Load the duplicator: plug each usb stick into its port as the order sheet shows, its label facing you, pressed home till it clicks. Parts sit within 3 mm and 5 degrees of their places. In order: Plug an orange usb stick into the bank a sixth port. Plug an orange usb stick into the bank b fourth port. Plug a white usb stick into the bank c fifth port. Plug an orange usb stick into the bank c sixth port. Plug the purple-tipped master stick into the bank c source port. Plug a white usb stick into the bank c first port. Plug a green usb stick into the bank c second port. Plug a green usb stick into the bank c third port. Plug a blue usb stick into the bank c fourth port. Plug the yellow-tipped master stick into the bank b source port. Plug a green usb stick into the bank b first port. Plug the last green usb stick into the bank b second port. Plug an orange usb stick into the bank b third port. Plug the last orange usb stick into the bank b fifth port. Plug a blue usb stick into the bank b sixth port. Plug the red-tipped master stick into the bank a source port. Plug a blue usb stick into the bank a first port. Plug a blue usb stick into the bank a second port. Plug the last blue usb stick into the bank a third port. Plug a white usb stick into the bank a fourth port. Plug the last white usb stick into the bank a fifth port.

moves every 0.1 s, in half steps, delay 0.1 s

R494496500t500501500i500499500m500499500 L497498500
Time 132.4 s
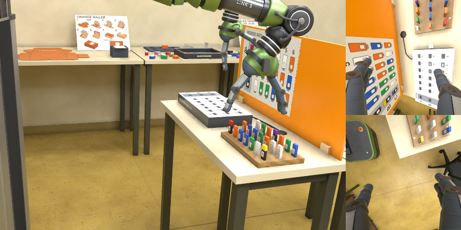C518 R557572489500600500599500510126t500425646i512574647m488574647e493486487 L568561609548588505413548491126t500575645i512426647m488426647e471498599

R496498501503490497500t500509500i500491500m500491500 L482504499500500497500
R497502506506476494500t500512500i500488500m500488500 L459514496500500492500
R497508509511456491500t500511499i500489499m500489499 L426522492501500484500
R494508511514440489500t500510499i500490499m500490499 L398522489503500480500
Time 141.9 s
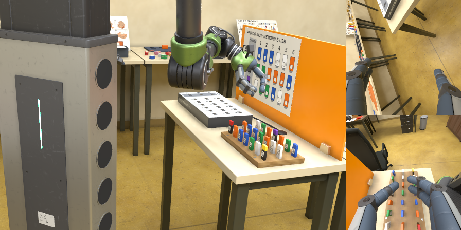C518 R572578554532563429407505463018t500482645i512517647m488517647e513554505 L445590626527569567474572436126t500575645i512426647m488426647e403556522

R500554497e501556501 L500554497e501556501
R500550497e501556501 L500550497e500556503
R500542497e500556503 L500542497e501556504
R499530499e500542503 L500530500e501544504
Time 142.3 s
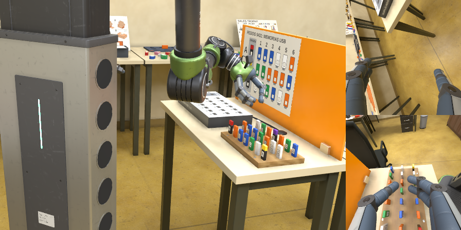C518 R572586554532563429407505463018t500482645i512517647m488517647e513562505 L445598626527569567474572436126t500575645i512426647m488426647e403565522

hold
hold
hold
hold
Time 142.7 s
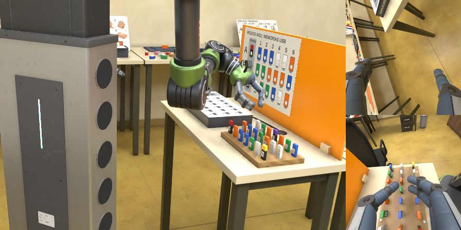C518 R572589554532563429407506463018t500482645i512517647m488517647e513568505 L445601626527569567474572436126t500575645i512426647m488426647e403570522

R511496494499502501500
R524496490499506504500
R545506485497510509500
R565524480497516511500
R585542474496520516500
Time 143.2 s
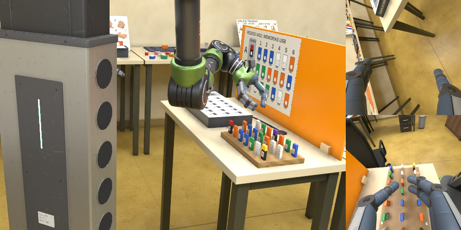C518 R575589553529563428406503465018t500482645i512517647m488517647e514567506 L445601626527569567474572436126t500575645i512426647m488426647e403570522

R595558470496522516500
R590566471496520516500
R578572475497516514500
R551576483499512510500
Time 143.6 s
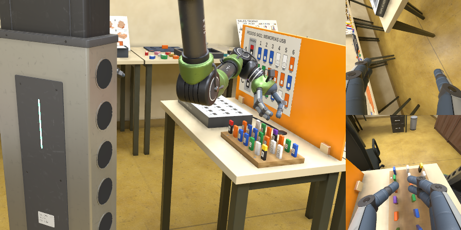C518 R589597549515562423403494476018t500482645i512517647m488517647e522565512 L445601626527569567474572436126t500575645i512426647m488426647e403570522

R528576488
R510572496
R501564496
R499550499
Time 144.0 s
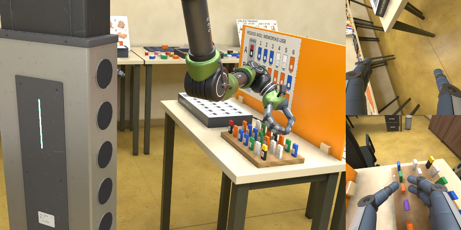C518 R595609547508562422402490482018t500482645i512517647m488517647e527563515 L445601626527569567474572436126t500575645i512426647m488426647e403570522

R499536499
hold
R499510499
hold
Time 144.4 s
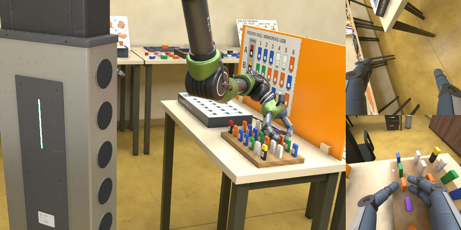C518 R595616547508562422402490481018t500482645i512517647m488517647e527563516 L445601626527569567474572436126t500575645i512426647m488426647e403570522

R499500499t500501500i500499500m500499500
Rt500504499i500497499m500497499
Rt500501500i500499500m500499500
hold
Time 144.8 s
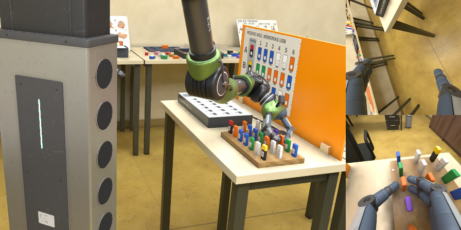C518 R595616547509562422402490481014t500484645i512515646m488515646e527563516 L445601626527569567474572436126t500575645i512426647m488426647e403570522

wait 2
R499500499t500504500i500496500m500496500
Rt500505500i500495500m500495500
Rt500505500i500495500m500495500
Rt500502499i500498499m500498499
Rt500505498i500496498m500496498
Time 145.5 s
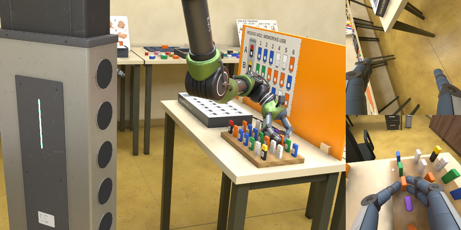C518 R595617547509562422402490481007t500487646i512512647m488512647e527563516 L445601626527569567474572436126t500575645i512426647m488426647e403570522

Rt500508496i500494497m500494497
R499496499
R499484499
R499466499
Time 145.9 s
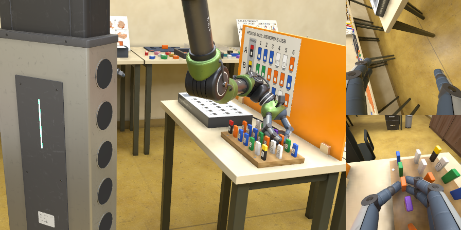C518 R595617547509562422402490481005t500489644i512511646m488511646e527563516 L445601626527569567474572436126t500575645i512426647m488426647e403570522

R499442499
R499422499
R499412499501502499500
R496410501506506500500
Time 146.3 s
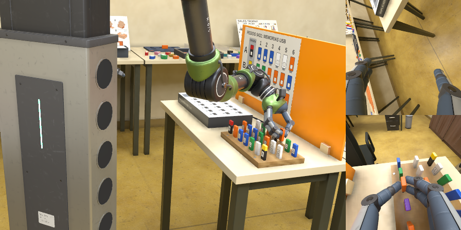C518 R595609547509563423402490481005t500489644i512511646m488511646e526563515 L445601626527569567474572436126t500575645i512426647m488426647e403570522

R490424513521518501500
R485442527540532505500
R481460540555546507500
R476470550565558508500
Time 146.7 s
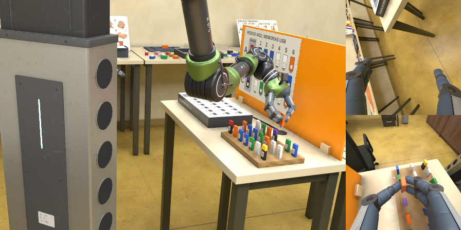C518 R594597549503570429401491488005t500489644i512511646m488511646e527563515 L445601626527569567474572436126t500575645i512426647m488426647e403570522

R472476557569568509500
R471482561571576511500
R471484567568582514500
R472486568565586516500
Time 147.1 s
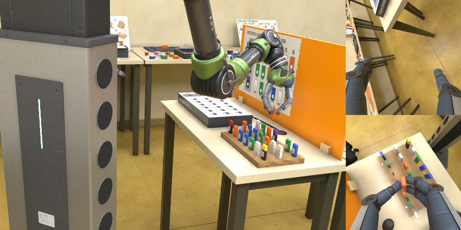C518 R589594558480590462403486518005t500489644i512511646m488511646e532561516 L445601626527569567474572436126t500575645i512426647m488426647e403570522

R472490568565588519500
R472492568565588519500
R475494568562590522500
R476496567558592529500
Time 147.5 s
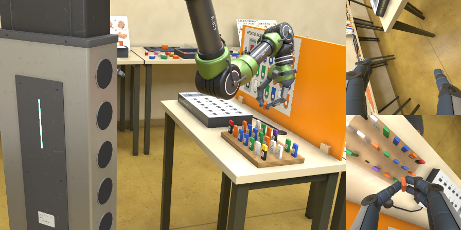C518 R585593571465593510422465551005t500489644i512511646m488511646e534561514 L445601626527569567474572436126t500575645i512426647m488426647e403570522

R478498568551596536500
R479500567541598544500
R479502567532598551500
R481504565522598558500
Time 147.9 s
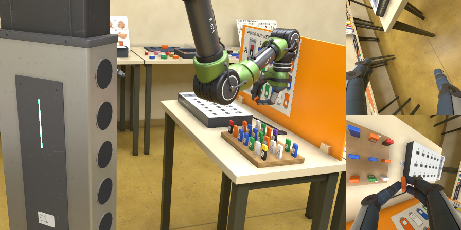C518 R581592583467578554462437568005t500489644i512511646m488511646e533564509 L445601626527569567474572436126t500575645i512426647m488426647e403570522

R481504565512596562500
R482504564503592568500
R482506561498588571500
R484508560494582572500
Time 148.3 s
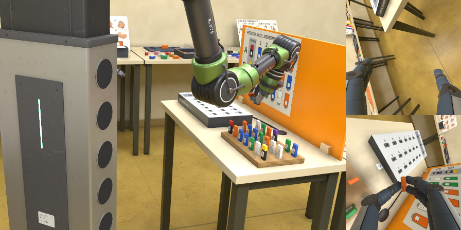C518 R579592594479563575521428566005t500489644i512511646m488511646e532564507 L445601626527569567474572436126t500575645i512426647m488426647e403570522

R483508557492576571500
R482508552492568568500
R483510545492560565500
R483512540491552561500
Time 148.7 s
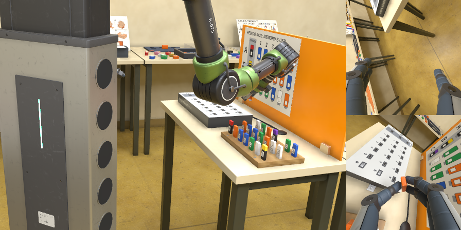C518 R576594604490559580571448548005t500489644i512511646m488511646e533563509 L445601626527569567474572436126t500575645i512426647m488426647e403570522

R485514535489544557500
R488518533491538552500
R489528526492528540500
R492540517495518528500
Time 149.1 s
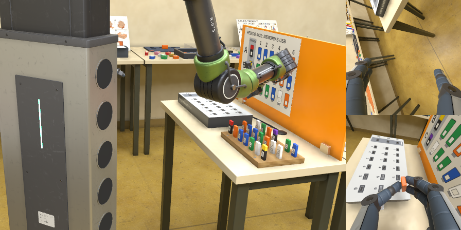C518 R574596610492561579594478527005t500489644i512511646m488511646e534563511 L445601626527569567474572436126t500575645i512426647m488426647e403570522

R493542507
R496534501499504507500
R499520499
R499510499
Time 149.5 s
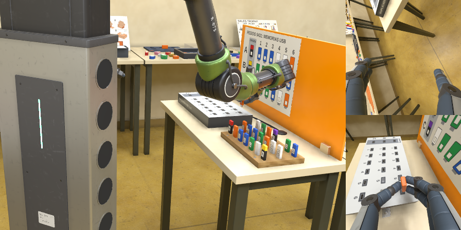C518 R573602613490562578597490520005t500489644i512511646m488511646e535562512 L445601626527569567474572436126t500575645i512426647m488426647e403570522

hold
hold
hold
hold
hold
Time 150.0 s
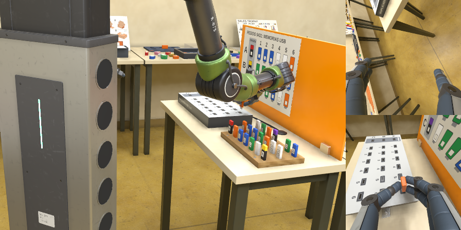C518 R573604613490562578598490520005t500489644i512511646m488511646e535562512 L445601626527569567474572436126t500575645i512426647m488426647e403570522

R499496499
hold
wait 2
R496510504500498500500t500509496i500492497m500492497
R496522507497496500500t500517492i500486494m500486494
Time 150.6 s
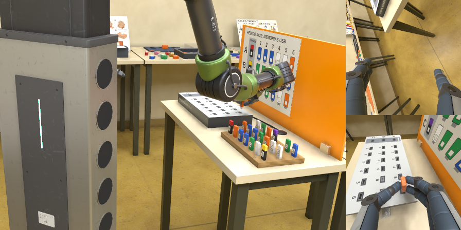C518 R573604613490562578597490520005t500489644i512511646m488511646e535562512 L445601626527569567474572436126t500575645i512426647m488426647e403570522

R496526507t500523487i500481491m500480491
R497522503i500481491
R497518500
R499516499i500481491
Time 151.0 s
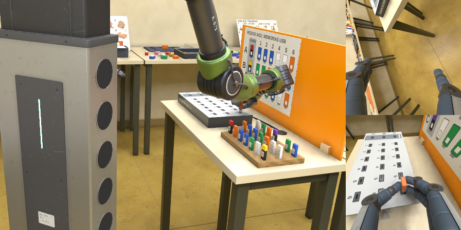C518 R573608614489563577597491522003t500490644i512510646m488510646e536561514 L445601626527569567474572436126t500575645i512426647m488426647e403570522

R499518499
R499522499
R499524499
hold
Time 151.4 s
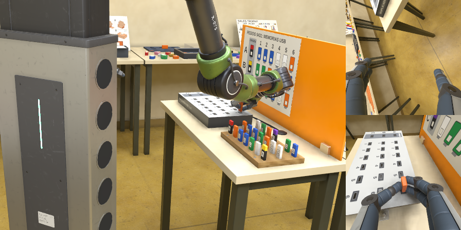C518 R573609614489562577597490522003t500490643i512510646m488510646e536561514 L445601626527569567474572436126t500575645i512426647m488426647e403570522

R499512499
R499498499
R499494499
R499494499
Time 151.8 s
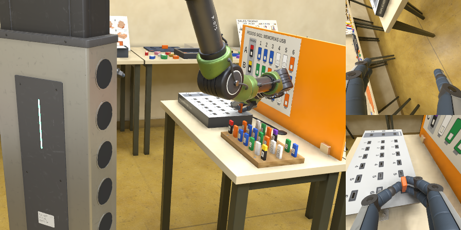C518 R573610614489563577597491522003t500490643i512510646m488510646e536561514 L445601626527569567474572436126t500575645i512426647m488426647e403570522

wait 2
L497498497
hold
Rt500516492i500485493m500485493
R499496499t500506498i500495498m500495498
R499498499t500499500i500501500m500501500
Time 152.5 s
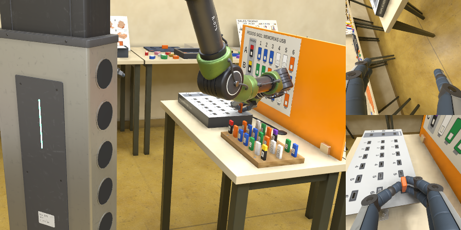C518 R573610614489563577597491522003t500490644i512510646m488510646e536561514 L445601626527569567474572436126t500575645i512426647m488426647e403570522

R499496499t500498500i500502500m500502500
R499494499t500497500i500503500m500503500
R499482499
R499466499t500499499i500502500m500502500
R499444499t500499500i500502500m500503500
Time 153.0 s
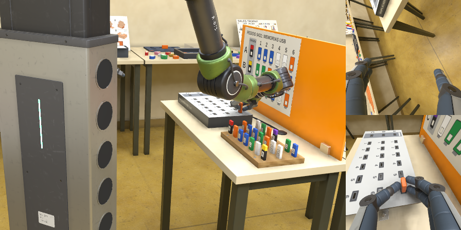C518 R573609614489563577597491522010t500486644i512513646m488513646e536561514 L445601626527569567474572436126t500575645i512426647m488426647e403570522

R499428496500496497500t500498501i500502500
R501430490504486482500t500497501i500502500
R504442482508472466500t500497501
R507458473510458450500i500501501
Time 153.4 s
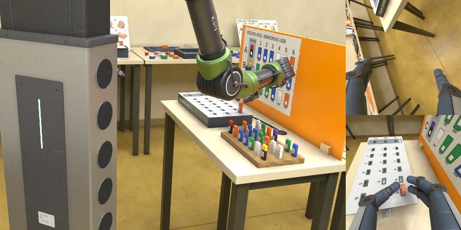C518 R573600614489563577596488524014t500484645i512516646m488516646e535561513 L445601626527569567474572436126t500575645i512426647m488426647e403570522

R508470466511446441500
R510478462512436433500m500501500
R508484458514428429500
R508486455515424428500
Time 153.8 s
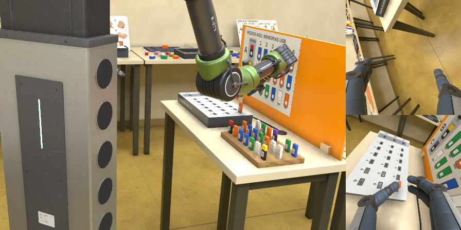C518 R574594609487562578579459546017t500483645i512517647m488516646e535562513 L445601626527569567474572436126t500575645i512426647m488426647e403570522

R508488452515418428500
R508490449511412429500
R508492446507408431500
R509494448497402435500
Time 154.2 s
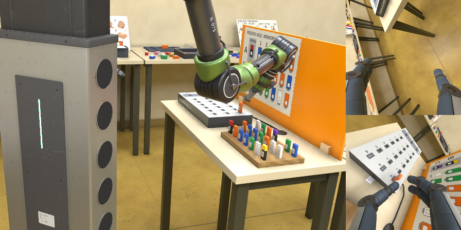C518 R576592602478562575532431566017t500483645i512517647m488517646e534562511 L445601626527569567474572436126t500575645i512426647m488426647e403570522

R509494448488400438500
R512494448477396444500
R512496445466396449500
R514496446454396458500
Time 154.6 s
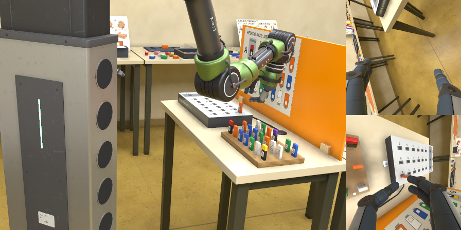C518 R577592593465574557470434568017t500483645i512517647m488517646e534562513 L445601626527569567474572436126t500575645i512426647m488426647e403570522

R517498446443400467500
R518498448433408476500
R519500446426416484500
R521504448426418486500
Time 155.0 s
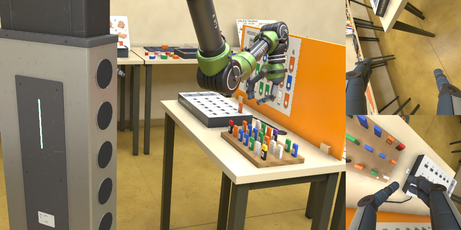C518 R580592584462592513424461553017t500483645i512517647m488517646e536558521 L445601626527569567474572436126t500575645i512426647m488426647e403570522

R521506448431416488500
R521508450433416488500
R522512452436420488500
R521514456438426489500
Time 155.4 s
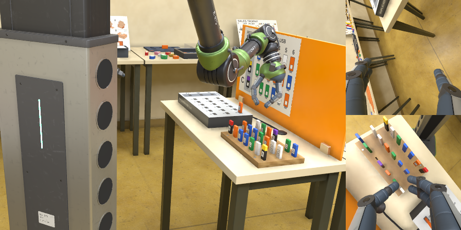C518 R584594574475589462404483523017t500483645i512517647m488517646e535555528 L445601626527569567474572436126t500575645i512426647m488426647e403570522

R519520460439434491500
R517534469446446492500
R513548476458460492500
R507566484473476496500
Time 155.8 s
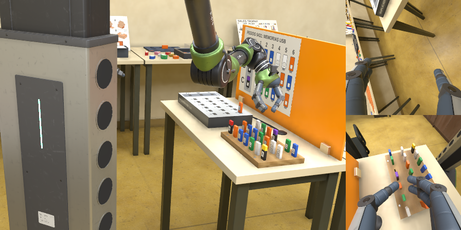C518 R588596567500571430401490490017t500483645i512517647m488517646e530556528 L445601626527569567474572436126t500575645i512426647m488426647e403570522

R503578491
R500580494
R500572497
R499556499
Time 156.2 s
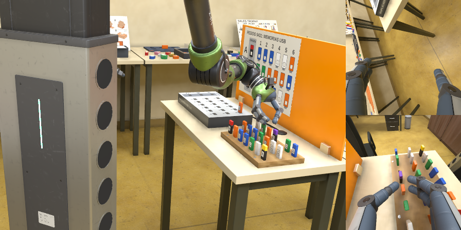C518 R589608565509562422402490481017t500483645i512517647m488517646e529556529 L445601626527569567474572436126t500575645i512426647m488426647e403570522

R499540499
hold
R499510499
hold
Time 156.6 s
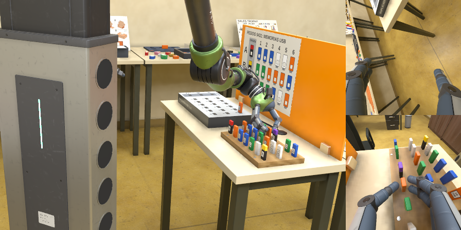C518 R589615565509562422402490481017t500483645i512517647m488517646e530555531 L445601626527569567474572436126t500575645i512426647m488426647e403570522

hold
hold
R500502497t500501500i500499499m500498500
R500504497t500502500i500497499
Ri500496500
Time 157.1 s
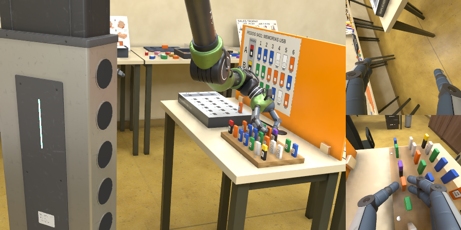C518 R589616565509562422402490481016t500483645i512516646m488516646e530555531 L445601626527569567474572436126t500575645i512426647m488426647e403570522

R499502499t500504500i500496500m500496500
Rt500504500i500496500
Rt500504500i500496500m500496500
Rt500501500i500499500m500499500
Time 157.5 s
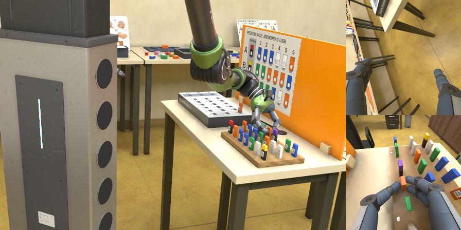C518 R589617565509562422402490481008t500487645i512512646m488513646e530555531 L445601626527569567474572436126t500575645i512426647m488426647e403570522

Rt500503499i500497499m500498499
Rt500506497i500495498m500496498
R500496497t500507497i500494498m500495498
R500482497t500507497m500495498
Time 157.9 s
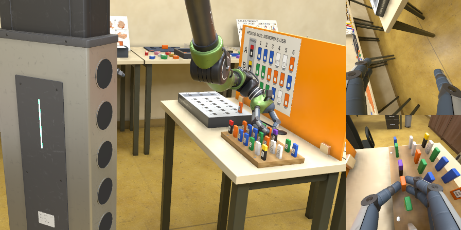C518 R589617565509562422402490481006t500488645i512511646m488511646e530555531 L445601626527569567474572436126t500575645i512426647m488426647e403570522

R500466497i500494498
R499442499
R497424497
R499412499
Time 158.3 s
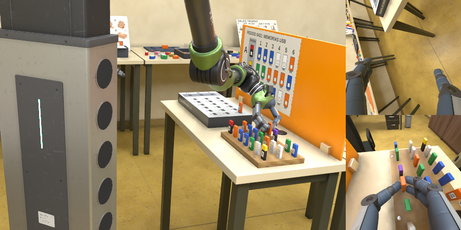C518 R589611565509562422402490481005t500489644i512510646m488511646e530556530 L445601626527569567474572436126t500575645i512426647m488426647e403570522

R499406499
R496408501506504500500
R490414507514512500500
R482430519531524503500
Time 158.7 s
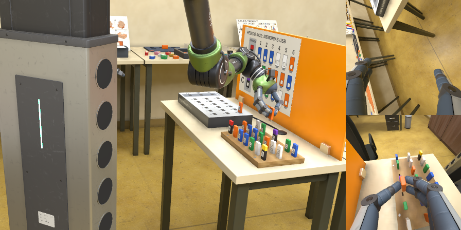C518 R589597565508564423402491482005t500489644i512510646m488511646e528557528 L445601626527569567474572436126t500575645i512426647m488426647e403570522

R475448531547538504500
R468464544561552507500
R462474553569564509500
R458480560572572512500
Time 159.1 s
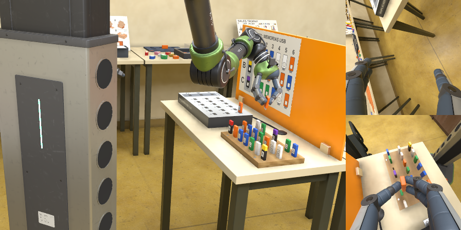C518 R585589571492581442400491500005t500489644i512510646m488511646e530557528 L445601626527569567474572436126t500575645i512426647m488426647e403570522

R458484563574576514500
R458488565576576514500
R458490565578576515500
R458492565577580519500
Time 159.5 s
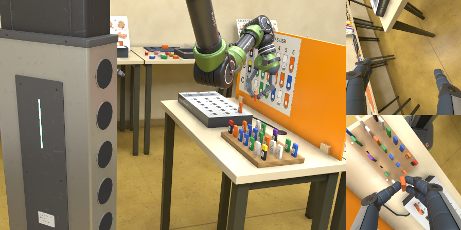C518 R578588582472595488408477533005t500489644i512510646m488511646e533556526 L445601626527569567474572436126t500575645i512426647m488426647e403570522

R458492565571586528500
R461496565563592536500
R462496567551596545500
R464500565539598552500
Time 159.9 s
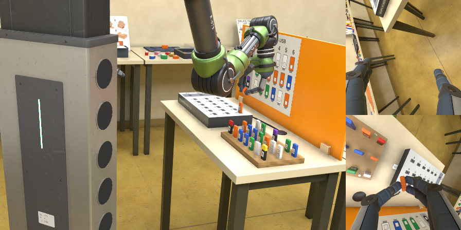C518 R571587594465586538436449557005t500489644i512510646m488511646e532560519 L445601626527569567474572436126t500575645i512426647m488426647e403570522

R465500564529600556500
R467504562516598561500
R467504562506596565500
R468506561501592568500
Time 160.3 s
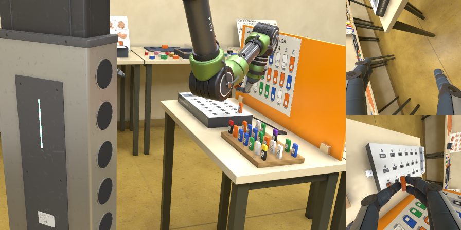C518 R566587606472568568490427568005t500489644i512510646m488511646e530562515 L445601626527569567474572436126t500575645i512426647m488426647e403570522

R467506560498588568500
R468508558496586569500
R465508555495584571500
R466510554494578575500
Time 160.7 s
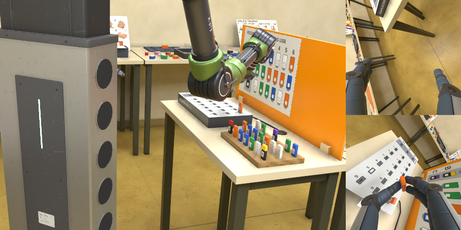C518 R561587616485560579549435559005t500489644i512510646m488511646e529563515 L445601626527569567474572436126t500575645i512426647m488426647e403570522

R466512551489574576500
R468516547486564576500
R469520543485556572500
R475538534488542558500
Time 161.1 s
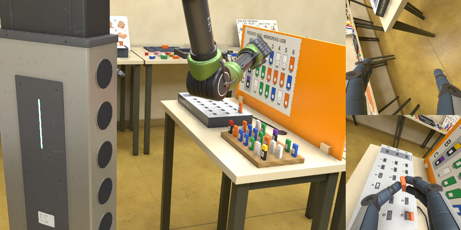C518 R556589625492560579588467534005t500489644i512510646m488511646e528563515 L445601626527569567474572436126t500575645i512426647m488426647e403570522

R482554521492528542500i500493497m500496499
R489564511496516524500
R494564503
R497554500
